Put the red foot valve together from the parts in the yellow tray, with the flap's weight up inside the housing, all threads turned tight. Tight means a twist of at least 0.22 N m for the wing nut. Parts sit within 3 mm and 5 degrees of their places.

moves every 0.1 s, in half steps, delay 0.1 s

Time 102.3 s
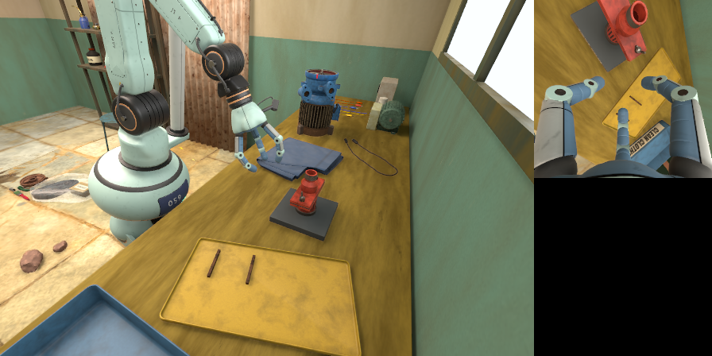C534 R500580389540590482505478403060t500462647i533519647m467519647e412472428

R500500500
hold
hold
hold
hold
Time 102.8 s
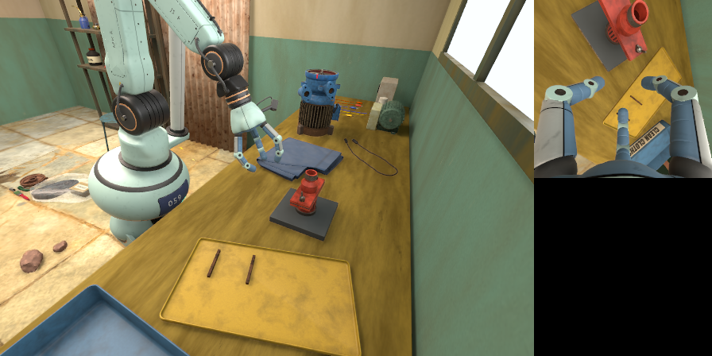C534 R500580389540590482505478402060t500462647i533519647m467519647e412472428

hold
hold
hold
hold
hold
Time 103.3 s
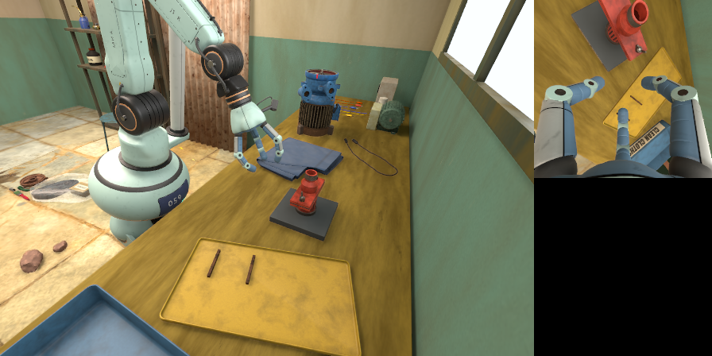C534 R500580389540590482505478402060t500462647i533519647m467519647e412472428

done
